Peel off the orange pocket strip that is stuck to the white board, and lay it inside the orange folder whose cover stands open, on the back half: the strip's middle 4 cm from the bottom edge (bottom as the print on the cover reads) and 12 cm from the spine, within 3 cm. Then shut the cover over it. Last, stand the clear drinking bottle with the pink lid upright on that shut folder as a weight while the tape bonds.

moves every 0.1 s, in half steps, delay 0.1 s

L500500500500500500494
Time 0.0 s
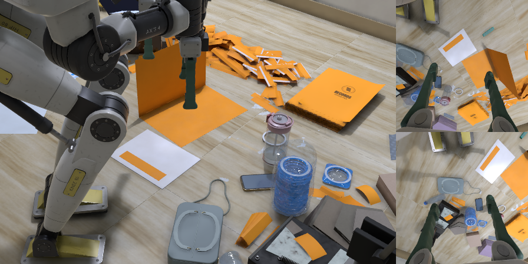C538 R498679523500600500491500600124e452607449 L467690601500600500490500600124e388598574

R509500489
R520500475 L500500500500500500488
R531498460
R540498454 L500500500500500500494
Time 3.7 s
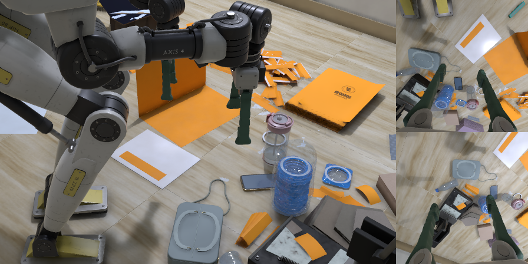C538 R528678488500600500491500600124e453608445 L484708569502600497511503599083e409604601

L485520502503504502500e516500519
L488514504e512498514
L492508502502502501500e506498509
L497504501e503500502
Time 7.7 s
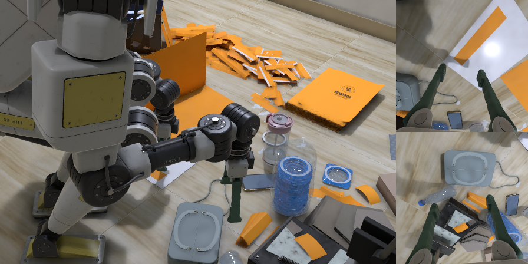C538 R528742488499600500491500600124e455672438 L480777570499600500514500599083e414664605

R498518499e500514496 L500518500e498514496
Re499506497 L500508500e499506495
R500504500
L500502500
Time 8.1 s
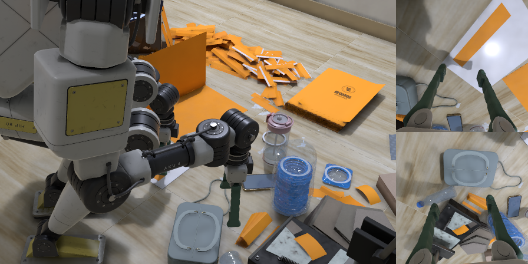C538 R528745488499600500491500600124e455676437 L480780570500600500514500599083e413667604

hold
hold
L499518502
L501538503
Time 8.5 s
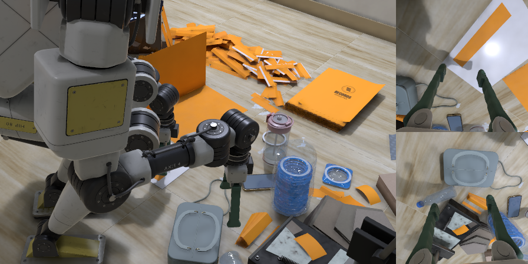C538 R528745488499600500491500600124e455676437 L480781570500600500514500599083e413667604

L502546501
L501546498502500501500
L501538498
L502526501
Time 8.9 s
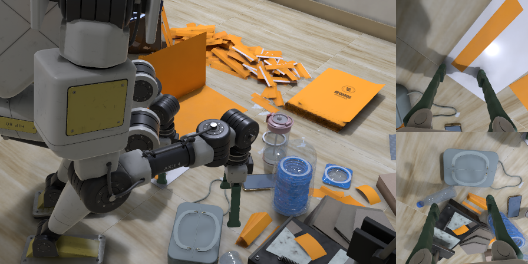C538 R528745488499600500491500600124e455676437 L481791570500600501514499599083e418670601

L507514500500496500500
L514514499501492498500
L523514497501486498500
L527514498501482498500
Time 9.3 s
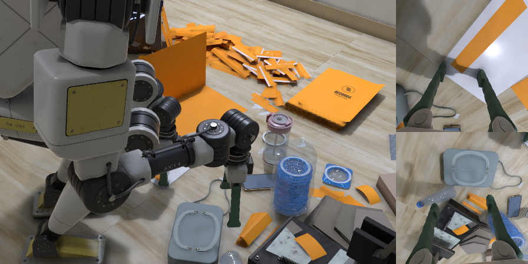C538 R528745488499600500491500600124e455676437 L482792569500600500511500599083e420671600

L529512499501482498500
L528512500500482500500
L528512500502482501500
L528514500503482499500
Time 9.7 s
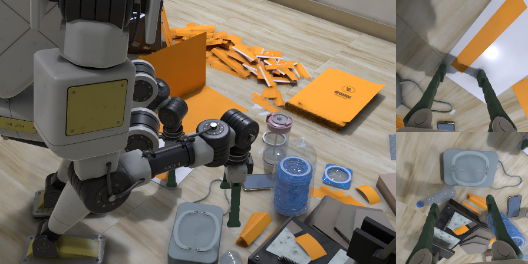C538 R528745488499600500491500600124e455676437 L488792568499600500500500600083e423672596

L525514501501484498500
L518512501501486498500
L511512502
L505514503
